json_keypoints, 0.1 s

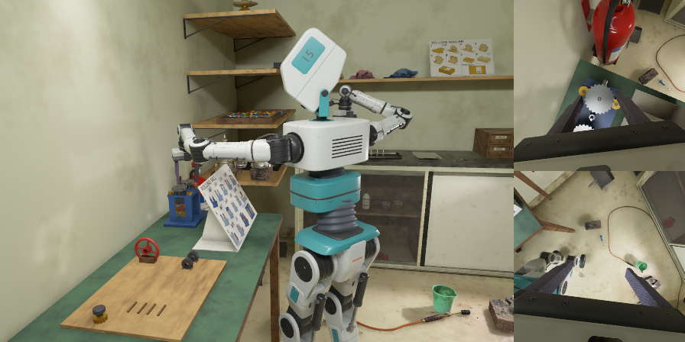R 300 -400 339, 0 0 -100, 0 -100 0, 128. L 647 332 190, 20 -6 -98, -28 -96 0, 79. Base. Camera -958 1050 659, 79 -56 -24, -58 -81 -2
{"right": {"points": [300.0, -400.0, 459.3, 300.0, -325.8, 339.4, 300.0, -473.8, 339.2]}, "left": {"points": [623.1, 338.8, 307.8, 633.3, 284.4, 190.5, 660.8, 379.2, 190.4]}, "base": [0.0, 0.0, 0.000]}

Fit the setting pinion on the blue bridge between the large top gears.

{"right": {"points": [299.8, -400.2, 459.4, 299.7, -326.0, 339.5, 299.8, -474.0, 339.3]}, "left": {"points": [622.9, 338.9, 319.8, 633.3, 284.4, 202.4, 660.8, 379.3, 202.4]}}
